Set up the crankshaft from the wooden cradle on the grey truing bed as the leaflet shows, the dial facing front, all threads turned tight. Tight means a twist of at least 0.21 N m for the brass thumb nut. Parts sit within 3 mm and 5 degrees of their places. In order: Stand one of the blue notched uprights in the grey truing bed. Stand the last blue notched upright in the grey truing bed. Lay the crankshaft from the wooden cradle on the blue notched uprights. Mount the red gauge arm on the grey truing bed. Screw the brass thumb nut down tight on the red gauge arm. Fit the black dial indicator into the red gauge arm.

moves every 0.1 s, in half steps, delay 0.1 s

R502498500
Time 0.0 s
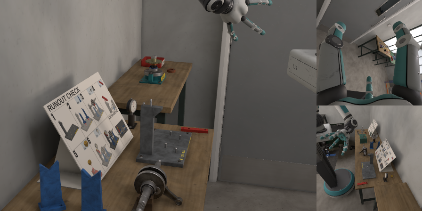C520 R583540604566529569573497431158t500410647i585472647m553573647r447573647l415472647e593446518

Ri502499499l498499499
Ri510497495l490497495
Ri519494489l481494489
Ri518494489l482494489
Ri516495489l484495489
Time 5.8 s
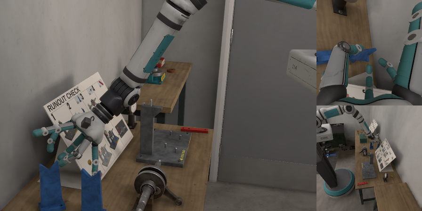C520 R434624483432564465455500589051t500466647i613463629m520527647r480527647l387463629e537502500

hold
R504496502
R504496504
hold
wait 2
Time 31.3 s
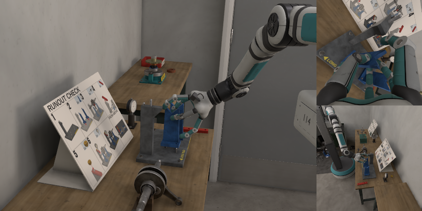C520 R517627570417554513514497599011t500496645i552483647m507517644r490515644l429477647e580531482

hold
hold
R504494496504496502500
R504494494506494502500
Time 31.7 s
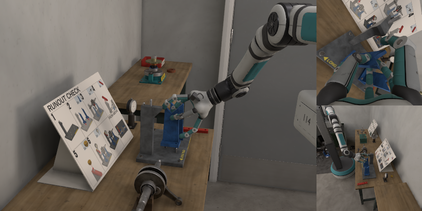C520 R517627570416553513513497599011t500496645i552483647m507517644r490515644l429477647e580531482

R504494496504496502500
hold
hold
hold
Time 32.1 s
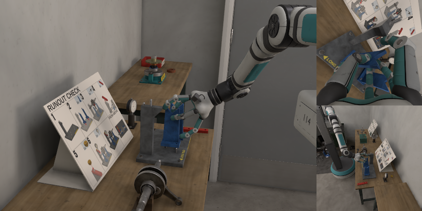C520 R517627570416552512511495599011t500496645i552483647m507517644r490515644l429477647e581532482

hold
R502496496
R502498496
R502502498
R502502498
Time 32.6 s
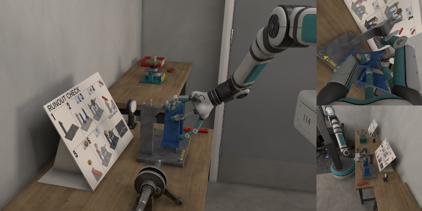C520 R517628569416552512511495599011t500496645i552483647m507517644r490515644l429477647e581532482

R502504498
R502504498
R502504496
R502504498
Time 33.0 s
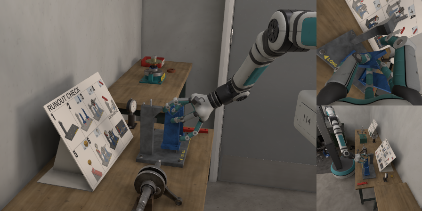C520 R518630569416552512511495599011t500496645i552483647m507517644r490515644l429477647e581535481

R502504498
R502504498
R500504498
R500506496
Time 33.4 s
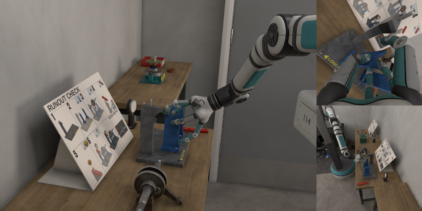C520 R517632570416552512511495599011t500496645i552483647m507517644r490515644l429477647e581538481

R502504496
R502502498
hold
hold
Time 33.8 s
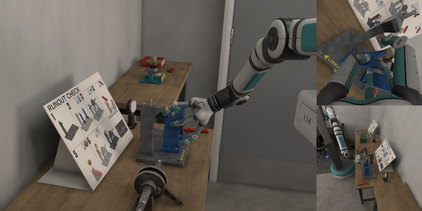C520 R517633570416552512511495599011t500495645i552483647m507517644r491515644l429477647e581540481

Rt500502497m504505499r497504499
Rt500490500m504506499r496506499
Rm504506499r495506499
Rt500490499m504506499r495505499
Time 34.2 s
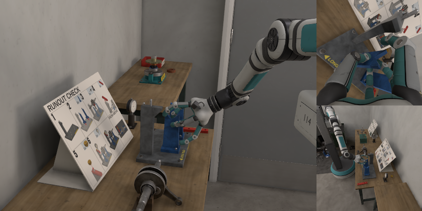C520 R517634570416552512511495599020t500491644i552483647m510521643r488519643l429477647e581540481

R500502496t500490499m507507501r493507501
Rt500487501m509507503r493508503
Rt500483503m507504503
Rt500486503r498503503
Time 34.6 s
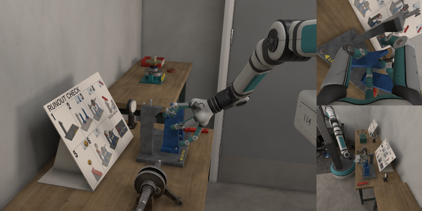C520 R518634569416552512511495599043t500477645i552483647m517528645r481527644l429477647e581541481

R500496498m502500501
Rr500500501
hold
hold
R516488496
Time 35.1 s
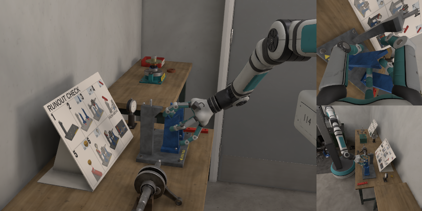C520 R518634570416552512511495599054t500466647i552483647m520529646r480528646l429477647e581540481

R532478492
R538472492
R538474492
R530480494
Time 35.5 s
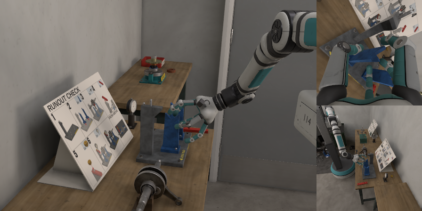C520 R523631569416552512511495599054t500465647i552483647m520529646r480528646l429477647e584534482

R522484494
hold
R502496498
hold
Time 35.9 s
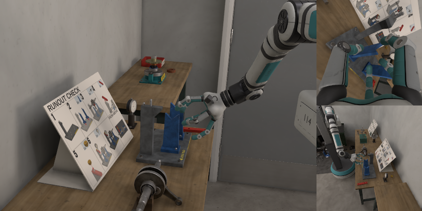C520 R528627568416552512511495599054t500465647i552483647m521529646r480528646l429477647e586529482

hold
hold
hold
R508478484498500500500
R516460466494502500500
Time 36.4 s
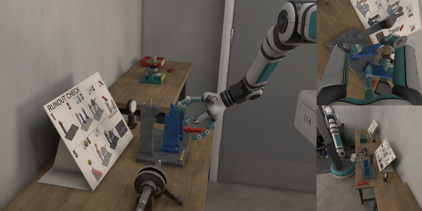C520 R529626567416552512511496599054t500465647i552483647m520529646r480528646l429477647e587527482

R518452444490504500500
R514458424486504500500
R506468410484504500500
R498482400484506500500
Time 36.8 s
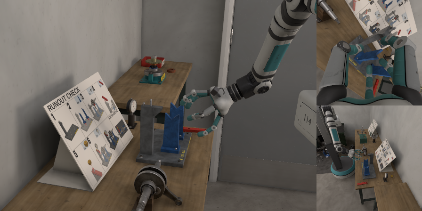C520 R532618554416553511514503599054t500465647i552483647m520529646r480528646l429477647e588511481

R490494396484506500500
R484506394484506502500
R476516394486506502500
R470524396488506502500
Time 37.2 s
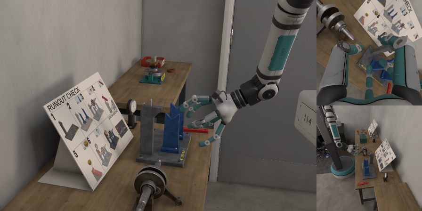C520 R530618531416554509520515597054t500465647i552483647m520529646r480528646l429477647e586496477

R468530400490508504500
R464536402492508504500
R460542404492508504500
R458544410494508506500
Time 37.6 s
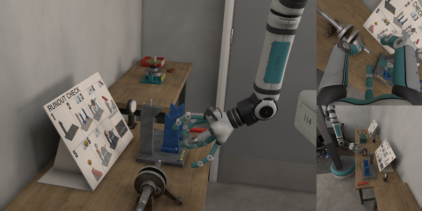C520 R522626510415552511525522594054t500465647i552483647m521529646r480528646l429477647e580494476

R462538426496506504500
R468532442496504504500
R476524458498504502500
R484516472
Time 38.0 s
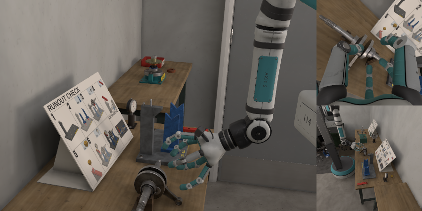C520 R514635494415550513530526592054t500465647i552483647m520529646r480528646l429477647e570502476

R492508486
hold
R500498500500500502500
hold
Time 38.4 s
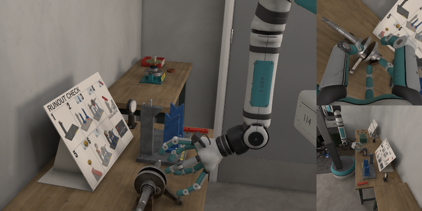C520 R513636492414550513530526592054t500465647i552483647m520529646r480528646l429477647e569503476

hold
Rt500486500i514496500m507509500r493509500l509503500
Rt500482500i515495500m507509501r492511502l510503500
Ri514496499m507510500r492511501l509503500
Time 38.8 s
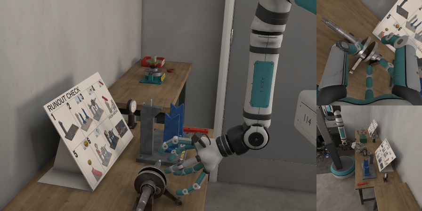C520 R513636492414550513530527592065t500458647i559481647m523532646r477532647l433478647e569503476

R500498498i510497500m506509500r492511500l506502500
Rt500497500i507498500r493510499
Ri506498500m503504500r493509499
Ri506498500
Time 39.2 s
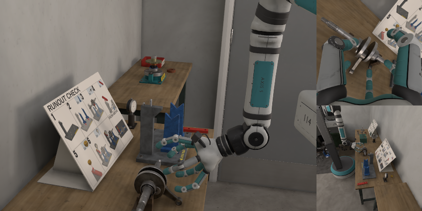C520 R512636493414550513530527592091t500447647i571477647m530542647r468545647l441481647e569503476

Ri506498500
hold
hold
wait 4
R468520502
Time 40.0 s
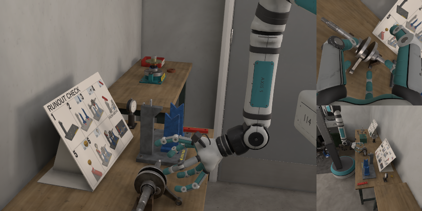C520 R512636493414550513530527592095t500447647i578475647m531543647r464549647l441481647e569503476

R436538508
R432540508
R446530508
R460522504
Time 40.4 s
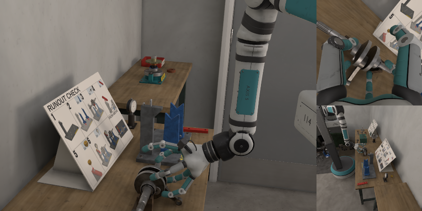C520 R502642494414550513529527592095t500447647i578475647m531543647r464549647l441481647e560510475

R470516502
R480510502
R488506502
R494502498
